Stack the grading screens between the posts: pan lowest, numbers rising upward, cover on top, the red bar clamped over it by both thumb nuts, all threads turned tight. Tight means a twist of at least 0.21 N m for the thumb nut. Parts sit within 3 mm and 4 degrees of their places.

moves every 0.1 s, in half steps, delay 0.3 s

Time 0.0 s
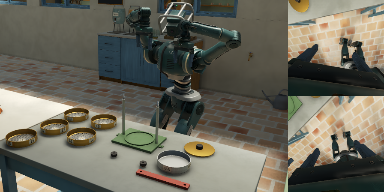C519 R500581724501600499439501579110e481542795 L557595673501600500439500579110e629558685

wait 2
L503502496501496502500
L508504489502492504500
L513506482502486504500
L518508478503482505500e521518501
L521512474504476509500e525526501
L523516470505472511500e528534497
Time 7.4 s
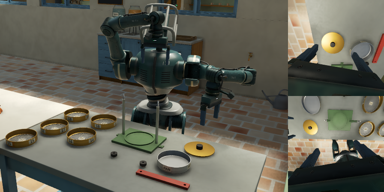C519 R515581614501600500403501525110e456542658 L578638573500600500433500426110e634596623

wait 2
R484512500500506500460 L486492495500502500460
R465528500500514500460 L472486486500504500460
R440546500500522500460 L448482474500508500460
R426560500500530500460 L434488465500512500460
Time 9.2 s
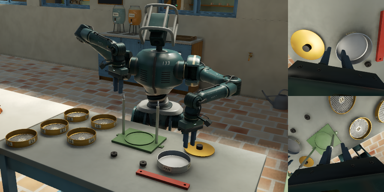C519 R467622616501600500439500579032e417555671 L554663556500600500417500444032e610605606

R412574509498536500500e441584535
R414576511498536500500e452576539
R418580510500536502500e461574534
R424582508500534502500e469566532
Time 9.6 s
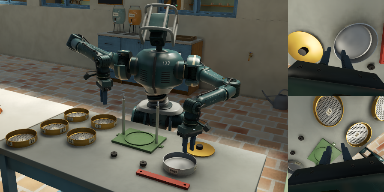C519 R448638618501600500462500592032e403569676 L553668556500600500416500445032e610607606

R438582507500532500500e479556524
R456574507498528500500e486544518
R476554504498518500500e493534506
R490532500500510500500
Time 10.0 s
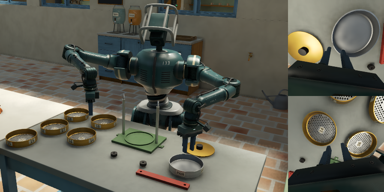C519 R431655620500600500487500599032e395585684 L553667556500600500416500445032e610607606

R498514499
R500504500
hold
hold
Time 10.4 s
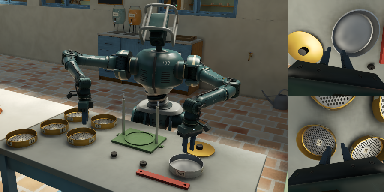C519 R425667621500600500501500600032e393592686 L553667556500600500416500445032e610607606

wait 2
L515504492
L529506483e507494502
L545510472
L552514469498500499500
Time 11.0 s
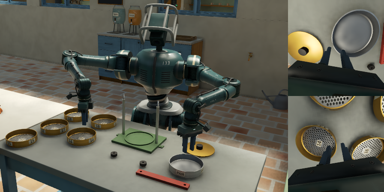C519 R425667621500600500502500600032e393592686 L553667556500600500416500445032e610607606

L543528475
L525538486
L509536494
L501526498
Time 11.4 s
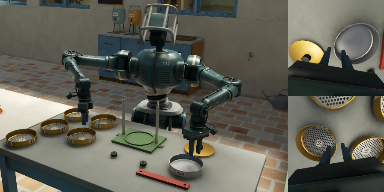C519 R425667621500600500502500600032e393592686 L561670551500600500416500445032e612607607

hold
L500504500
hold
L500500500500500500468
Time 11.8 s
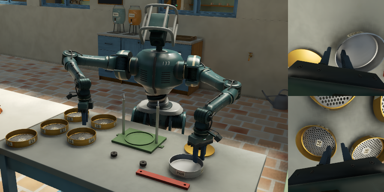C519 R425667621500600500502500600032e393592686 L564676549500600500416500445032e612610607

hold
hold
hold
hold
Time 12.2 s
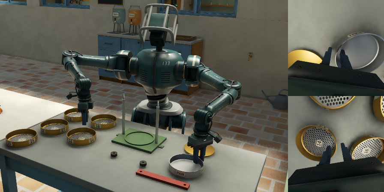C519 R425667621500600500502500600032e393592686 L565677549500600500416500445018e612610607

hold
hold
hold
hold
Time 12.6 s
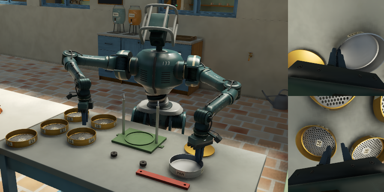C519 R425667621500600500502500600032e393592686 L564677549500600500416500446003e612610607

hold
L498482500
L494462501
L472438505
L450424512499498502500
L424422519499496502500e471464484
L413430523500494502500e461466485
L404440528500496502500e453472483
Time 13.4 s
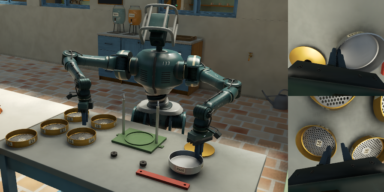C519 R425667621500600500502500600032e393592686 L563670549501600500416501445003e611608606

L400444529499496502500e446478482
L399444533499496502500e443472485
L400448537499496502500
L401454541499496504500
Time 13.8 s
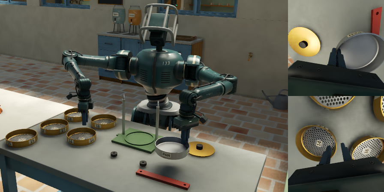C519 R425667621500600500502500600032e393592686 L546656554500600500418500443003e603601603

L400456545497496505500
L404464553497496505500
L406470560497496505500
L412482569497496505500e448484498
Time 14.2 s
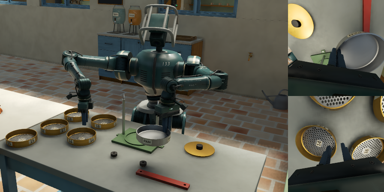C519 R425667621500600500502500600032e393593686 L525645562499600499420499440003e591596600

L422494577497496503500e455484501
L452512588497496505500
L485528596499496504500
L513538596499496504500
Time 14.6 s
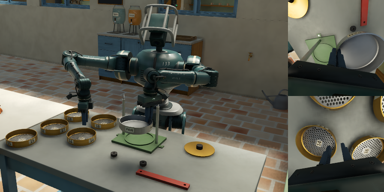C519 R425667621500600500502500600032e393592686 L504639577497600497422496437003e576592600

L531544591497496505500
L539552583497496505500
L539556575497496505500e537522501
L531562558499496502500e531520501
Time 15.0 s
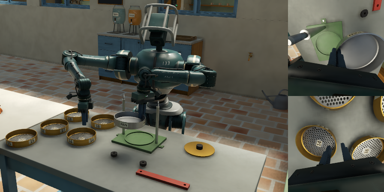C519 R425667621500600500502500600032e393592686 L501644594495600495424493435003e579594599

L522562540499496502500
L514548521499498502500
L506528509
R500500500 L502512501
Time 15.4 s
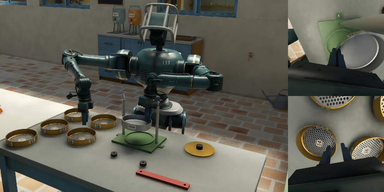C519 R425667621500600500502500600032e393592686 L508656609492599492426489433003e587598599

hold
hold
hold
R498516500 L502512508499500502500
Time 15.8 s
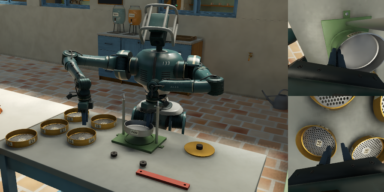C519 R425667621500600500502500600032e393592686 L510664612492599492427488433003e588603599

R494532499500500502500 L501528514
R494544499 L502538516498500500500
R498544499 L501536512
R498536500 L504528509498500500500
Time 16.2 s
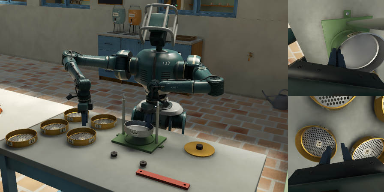C519 R424670621500600500502500600032e393593685 L511666614491599492427488433003e588604599

R500522500498502500468 L508518508
R500510500 L508506506501500498500
L506500507507500494500
L500498502510500489500
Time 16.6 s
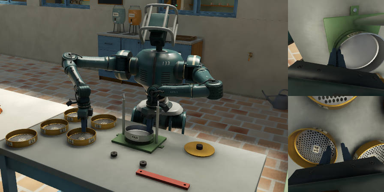C519 R424678621499600500502500600031e393596684 L511673616491599491427488433003e588608599

L498498499512500489500
L498500499508500492500
L497502497503500497525
hold
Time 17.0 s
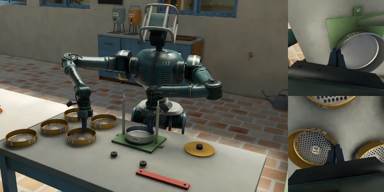C519 R424678621499600500503500600003e393596684 L512673616497600497427496432003e587608599

hold
L500500500498500500500
hold
L500500500
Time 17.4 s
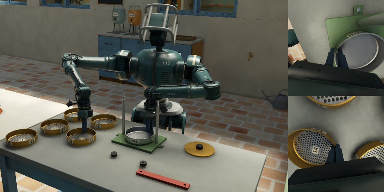C519 R424678621499600500502500600003e393596684 L511673616500600500426500432017e584608599

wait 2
R502484500 L500484500
R504464499500498500500 L500466500
R515438492e502474501 L506446499500508500500
R527422485498496500500e508468490 L516436496500516500527
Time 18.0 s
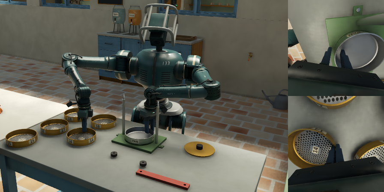C519 R424678621499600500502500600003e393596684 L511673616500600499427499432028e584608599

R549418472498494500500e515466469 L539436490500526500500
R565426463500494500500e523462453 L562448485502532500500
R578434458498494499500e531458443 L577464479502536500500
R584438457498494499500 L582476474500538500500
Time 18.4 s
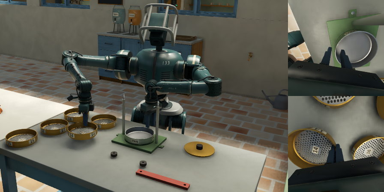C519 R427667620499600500501500600003e393591683 L513663615500600499423499436029e586603599

R585442460498494499500 L583486469500538500500
R587444462496494499500 L582494465500538498500e585498535
R590444463496494499500 L581500460500538498500e579500538
R591444467496494499500 L580504456500536498500e572504540
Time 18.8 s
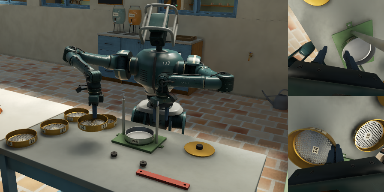C519 R442653611500600500496500600003e400583672 L527655611500600499409499458055e603599603

R593448477496494499500 L576510450500536500500e566508541
R596452487496494499500 L574514449500538500500
R597460503494496499500 L573514447500538498500
R596474522494496499500e547468474 L573518447500538498500
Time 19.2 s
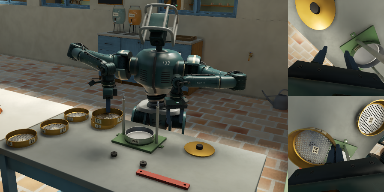C519 R460641604500600498492502600003e410576659 L544654603500600500401500483055e619599611

R586496547494494499500e535472483 L572522449500538498500
R571516563496494499500e522482490 L569526452500538500500
R554532567496494499500e513492495 L559534457498534500500
R537544559496496499500 L547542466498530499500
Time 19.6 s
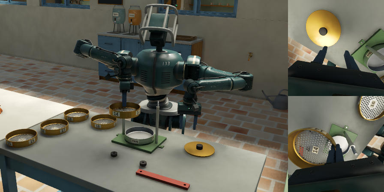C519 R480633604500600495489505599003e421570652 L559657592500600500401500510055e630602619

R521556534496496499500 L528538479500524498500
R509566512495496497500 L512526491500514500500
R501566498496496499500 L501514498500506500500
R501560494496496499500
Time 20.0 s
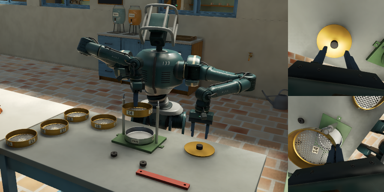C519 R493639617500600492485508598003e425568650 L571664583500600500406500534055e635604623

R501544494
R499526496
R500510498496500501500
hold
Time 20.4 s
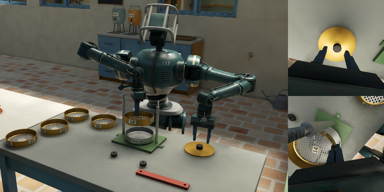C519 R494653618502599489482511598003e426574646 L573668581500600500409500541055e635605624

hold
hold
R501514504e503500497
R504530509e508506492
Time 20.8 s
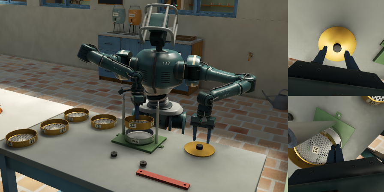C519 R494657617501599488481512598003e426576645 L573668581500600500409500541055e635605624

R507540511498500499500e509514487
R506538509e507518488
R502530510e504512493
R500520510500500500500
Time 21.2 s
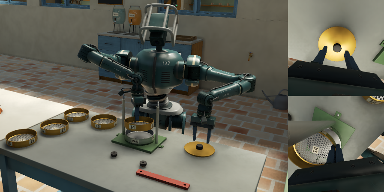C519 R494661618501599488482512598003e428577643 L573668581500600500409500541055e635605624

R499508511504500501500
R498502509509500502500
R501498504513500503500
R502498500517500502500
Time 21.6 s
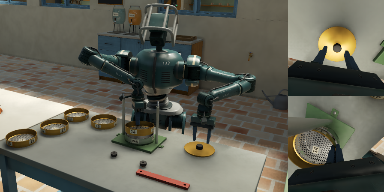C519 R495667620502599488481512598003e428579642 L573668581500600500409500541055e635605624

R501500496513500501500
R501502494504500501525
hold
hold
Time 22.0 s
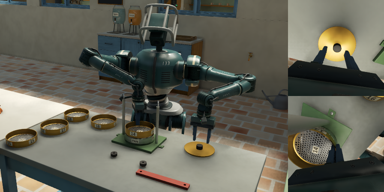C519 R495667621500600499481501598003e429581640 L573668581500600500409500541055e635605624

hold
hold
hold
hold
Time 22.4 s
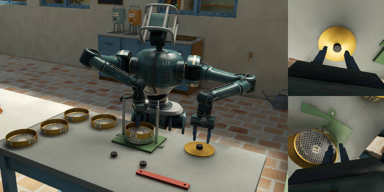C519 R495667620500600500481500598026e430581640 L573668581500600500409500541055e635605624

hold
R500484500
R500464500500500500504
R498434500500502500500
R496414501500504500500
R496398501500506500500e491448531
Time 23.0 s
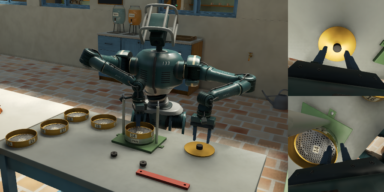C519 R495666620499600500481500598028e430581640 L573668581500600500409500541055e635605624

R496392501502508500500
R492390502502510500500
R484390500500510500500
R473390500500510502500
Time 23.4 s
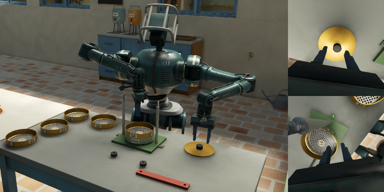C519 R494649620500600499484501599032e427573645 L573668581500600500409500541055e635605624

R465392500500508502500
R451402500500508500500e475470547
R434418498500510500500
R413448499500510500500
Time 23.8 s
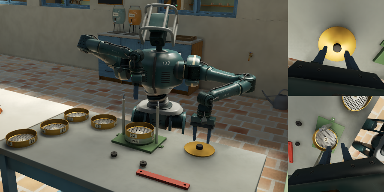C519 R491626620500600499491501600032e424564653 L573668581500600500409500541055e635605624

R399482498500510500500
R392516496500510502500
R396542497500510502500
R402558495499508502500e448544548
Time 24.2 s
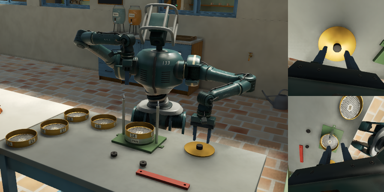C519 R478609620500600499498501600032e417561663 L573668582500600500409500541055e635605624

R406566496498508500500
R411570497498510500500
R413574497500510500500
R415574496498508500500
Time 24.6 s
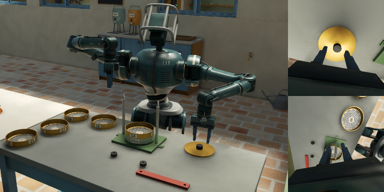C519 R456616620499600499504501600032e404569674 L573668581500600500409500541055e635605624

R415574496498510500500
R415574498499510502500
R413572497499510502500e482532537
R410568493498510500500
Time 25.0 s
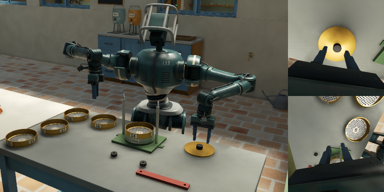C519 R438631619500600498511502599032e396580682 L573668581500600500409500541055e635605624

R407562490498510500500
R403558489498508500500
R400550486498508500500
R396540487498510500500
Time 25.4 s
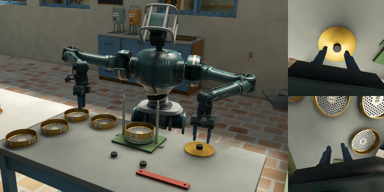C519 R419646619499600497518503598032e392588690 L573668581500600500409500541055e635605624

R393532485498510500500
R391524486496510501500e501506494
R389518486496508501500e502502485
R389514486496508501500e504502474
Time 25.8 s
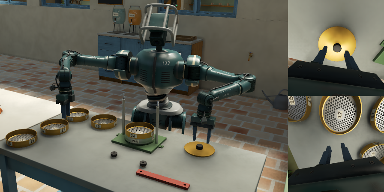C519 R398657616499600497524504597032e391594692 L573668581500600500409500541055e635605624

R391514486498508500500
R404516487498508500500
R421518489496508501500
R449518492
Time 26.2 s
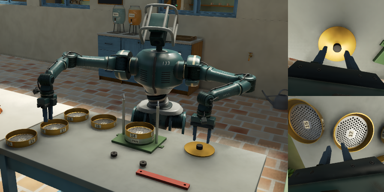C519 R375662614498600495530505595032e391595689 L573668581500600500409500541055e635605624

R472516495498504500500
R488508495
hold
hold
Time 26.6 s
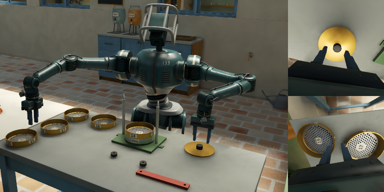C519 R358666613498600494535507593032e393598682 L573668581500600500409500541055e635605624

hold
R498516500
R496534499
R498546499
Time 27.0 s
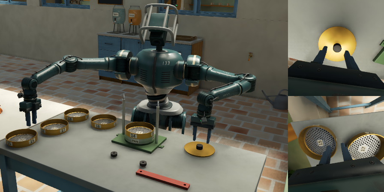C519 R356667612498600493536507593032e393598680 L573668581500600500409500541055e635605624

R498546499
R500536500
R500524500
R502512500
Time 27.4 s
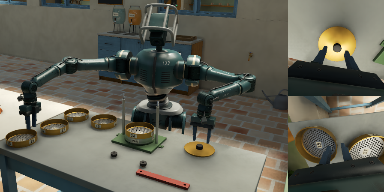C519 R356672612497600494536507593032e394601679 L573668581500600500409500541055e635605624

hold
R500500498
R498500500500500500468
R500500500
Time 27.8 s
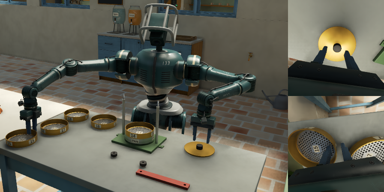C519 R356678612497600493536507593032e394603678 L573668581500600500409500541055e635605624

hold
hold
hold
hold
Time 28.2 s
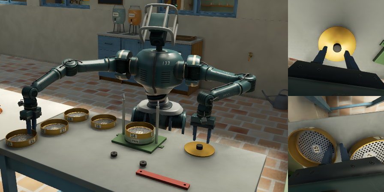C519 R355678612497600493536507593015e394604678 L573668581500600500409500541055e635605624

hold
hold
R500482500
R504464501500498500500e499478511
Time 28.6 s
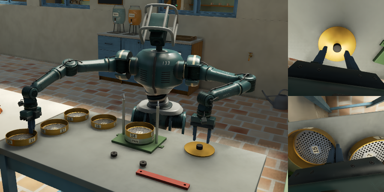C519 R356678612498600494536507593002e394604677 L573668581500600500409500541055e635605624

R525442500500496500500e494468526
R550432502500492502500e489466540
R575432504500490502500e489464548
R590438505500490500500
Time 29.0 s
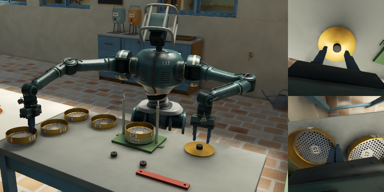C519 R356674612498600494535506593002e394602678 L573668581500600500409500541055e635605624

R597446503500490500500
R601450500500490500500
R602452497500490500500
R604454495500488498500
